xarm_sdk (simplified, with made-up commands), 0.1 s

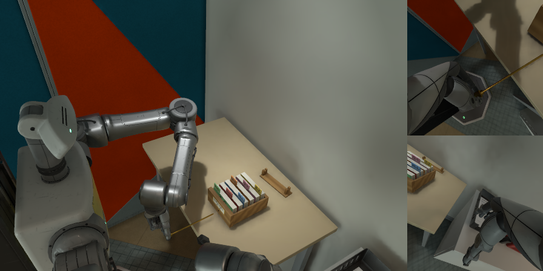R 442 -360 194, 0 0 -100, 100 0 0, 104, tips 9 -10 133, 25 112 135, 7 113 135, -11 113 131. L 312 -32 34, 11 -47 -88, 12 -87 48, 6, tips 16 -35 134, 17 -65 135, 7 -49 68, -11 -47 60. Base. Camera 176 -664 995, 31 71 -63, 92 -39 1
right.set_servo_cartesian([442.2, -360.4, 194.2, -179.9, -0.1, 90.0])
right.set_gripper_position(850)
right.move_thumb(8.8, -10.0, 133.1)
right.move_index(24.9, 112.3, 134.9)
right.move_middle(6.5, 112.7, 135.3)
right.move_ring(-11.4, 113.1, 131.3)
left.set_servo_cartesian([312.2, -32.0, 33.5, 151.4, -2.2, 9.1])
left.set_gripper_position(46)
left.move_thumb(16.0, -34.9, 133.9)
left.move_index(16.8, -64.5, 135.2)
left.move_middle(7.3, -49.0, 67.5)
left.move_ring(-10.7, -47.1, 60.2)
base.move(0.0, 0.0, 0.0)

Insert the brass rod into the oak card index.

right.set_servo_cartesian([442.3, -360.3, 194.2, -179.9, -0.1, 90.0])
right.move_index(24.9, 112.2, 134.9)
left.set_servo_cartesian([317.0, -30.6, 33.4, 151.4, -2.4, 9.1])
left.set_gripper_position(0)
left.move_thumb(17.0, -51.0, 128.9)
left.move_index(19.4, -47.8, 129.2)
left.move_middle(7.2, -49.0, 67.4)
left.move_ring(-10.7, -47.2, 60.2)
base.move(-0.1, 0.0, 0.0)
